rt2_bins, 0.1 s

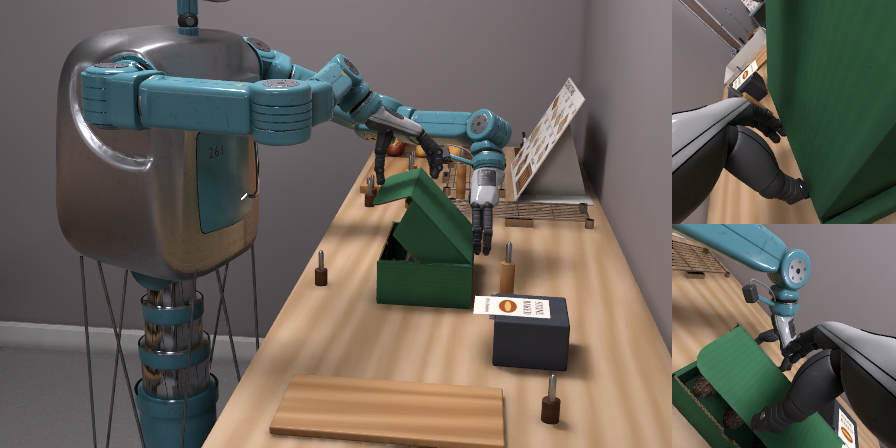R 458 107 204, 12 6 -99, 91 40 14, 85, tips 15 -3 124, 21 96 125, 4 97 125. L 588 160 74, 0 0 -100, -28 96 0, 68, tips 14 -6 125, 21 -88 125, 4 -89 125. Base. Camera 958 -1477 593, -36 89 -28, 93 38 0

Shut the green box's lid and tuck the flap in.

0 126 128 122 128 128 128 31 128 128 128 128 128 128 128 128 128 128 128 128 128 128 128 73 128 128 128 128 128 128 128 128 128 128 128 128
